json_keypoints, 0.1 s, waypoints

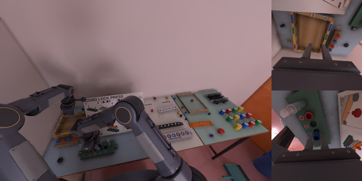R 349 172 58, -6 -20 -98, 97 -26 -1, 21. L 545 353 158, -3 20 -98, -99 -12 0, 32. Base. Camera 57 -13 736, 76 -14 -64, -18 -98 0
{"right": {"points": [356.6, 196.1, 175.6, 329.8, 177.1, 58.4, 369.2, 166.6, 58.2]}, "left": {"points": [548.0, 328.2, 275.6, 519.3, 349.7, 158.2, 570.6, 355.8, 158.2]}, "base": [0.0, 0.0, 0.000]}

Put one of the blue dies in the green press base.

{"right": {"points": [356.6, 196.2, 171.1, 339.8, 174.3, 53.9, 359.1, 169.0, 53.8]}, "left": {"points": [548.5, 326.6, 275.9, 519.2, 348.6, 158.7, 570.5, 355.0, 158.5]}, "base": [0.9, 0.4, 0.000]}
